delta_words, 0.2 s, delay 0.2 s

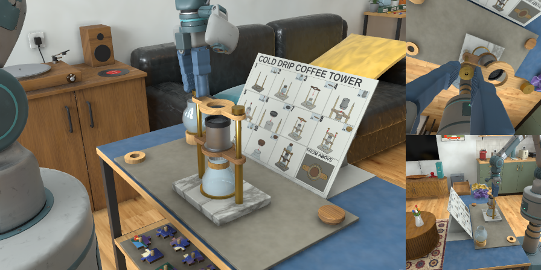R -16 281 922, 5 100 -8, 59 -9 -80, 27. Base. Camera 542, -2 39 92, 100 4 0

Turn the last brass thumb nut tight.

R left 10 near 2 cw 44 close 7 B500500500
